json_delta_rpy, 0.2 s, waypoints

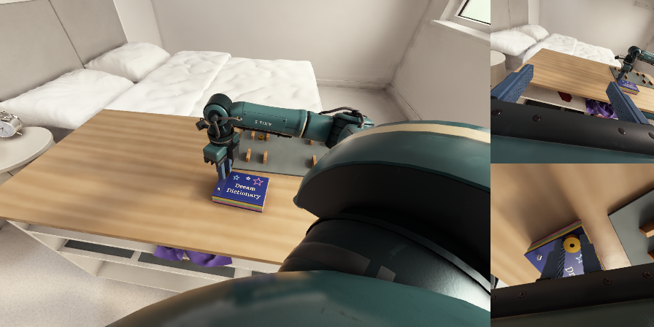R 436 -318 53, -1 1 -100, 28 -96 -1, 23. L 390 371 311, 65 -76 -7, -76 -65 -1, 110. Base. Head -45 44. Camera 87 -58 502, 51 -51 -69, -71 -71 0

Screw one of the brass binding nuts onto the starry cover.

{"right": {"position": {"x": 0.4, "y": -0.3, "z": 0.9}, "rotation": {"roll": -0.7, "pitch": -0.2, "yaw": -27.5}, "grip": 0.00}, "left": {"position": {"x": 0.0, "y": 0.1, "z": -0.4}}, "base": {"forward": 0.4, "left": 0.2, "turn_left": 0.0}, "head": {"pan": 0.1, "tilt": 0.0}}
